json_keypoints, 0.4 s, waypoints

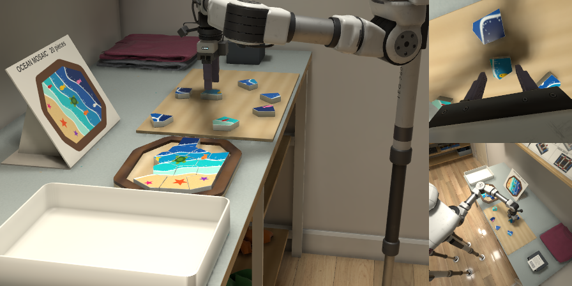R 609 -332 56, -1 1 -100, -43 -90 -1, 63. Base. Camera 939 1526 626, -16 -91 -37, -98 18 -2
{"arm": {"points": [609.7, -333.8, 176.3, 626.8, -295.0, 56.7, 591.0, -369.8, 56.0]}, "base": [0.0, 0.0, 0.000]}

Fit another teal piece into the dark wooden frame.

{"arm": {"points": [608.3, -334.4, 151.3, 626.4, -296.9, 31.4, 590.3, -371.6, 31.3]}, "base": [0.0, 0.1, 0.000]}
